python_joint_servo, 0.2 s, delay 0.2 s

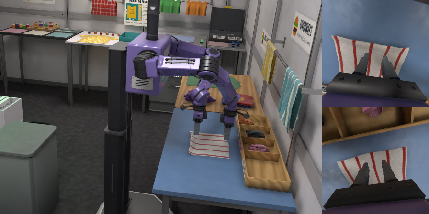R joints 101 11 46 88 -58 -59 -100, 486 -52 872, 0 0 -100, 4 -100 0, 39. L joints 82 11 67 107 -82 -82 127, 327 -35 871, 0 0 -100, -4 100 0, 39. Torso joints 840. Base. Camera 391 -1830 1709, -14 92 -37, 98 17 6
right.servo_j([1.759, 0.193, 0.812, 1.533, -1.019, -1.023, -1.742])
right.gripper.move(0.039)
left.servo_j([1.430, 0.198, 1.175, 1.875, -1.433, -1.438, 2.210])
left.gripper.move(0.039)
torso.move(0.840)
base.move(0.000, 0.000, 0.000)

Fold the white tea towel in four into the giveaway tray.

right.servo_j([1.677, 0.153, 0.808, 1.478, -1.086, -0.985, -1.742])
left.servo_j([1.371, 0.151, 1.137, 1.804, -1.499, -1.392, 2.215])
base.move(0.000, 0.000, -0.001)
